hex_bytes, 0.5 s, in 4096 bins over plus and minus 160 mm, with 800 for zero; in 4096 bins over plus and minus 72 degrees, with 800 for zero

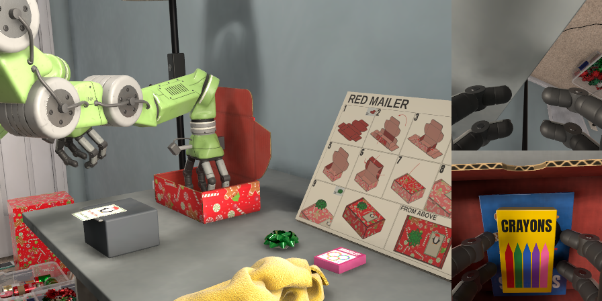R -63 381 1425, 0 100 0, -53 0 84, 66, tips 18 -40 146, 18 42 147, -18 40 147, -18 -41 146. L -360 309 1508, 19 93 31, -85 0 52, 27, tips 18 21 130, 18 -22 130, -18 -21 131, -18 21 131. Base. Camera 1169, -1 19 98, 100 5 0

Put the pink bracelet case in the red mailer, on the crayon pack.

8566F94A080080080065080079D8008008317FF80085E8008007AB803800800800800800800C93800800800800800800800800800800800800800800800
